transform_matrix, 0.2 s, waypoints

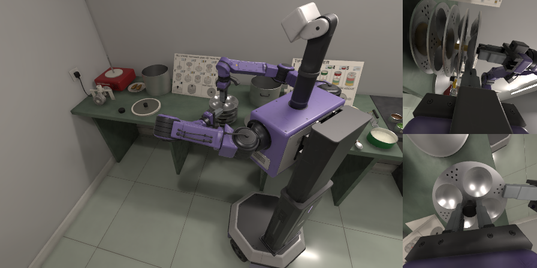R 538 -28 170, 0 0 -100, -49 87 0, 30. L 479 44 140, 26 -96 -1, 0 -1 100, 3. Base. Camera -289 617 871, 63 -36 -69, -54 -84 -6
right matrix: -0.872 -0.490 -0.004 0.538 -0.490 0.872 0.001 -0.028 0.003 0.003 -1.000 0.170; gripper: 0.030
left matrix: 0.964 0.002 0.265 0.479 0.265 -0.007 -0.964 0.044 0.000 1.000 -0.007 0.140; gripper: 0.003
base: 0.000 0.000 0.000

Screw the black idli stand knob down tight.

right matrix: -0.875 -0.483 0.004 0.537 -0.483 0.875 -0.002 -0.028 -0.002 -0.004 -1.000 0.169; gripper: 0.042
left matrix: 0.964 0.000 0.265 0.478 0.265 -0.001 -0.964 0.043 0.001 1.000 -0.001 0.141; gripper: 0.000
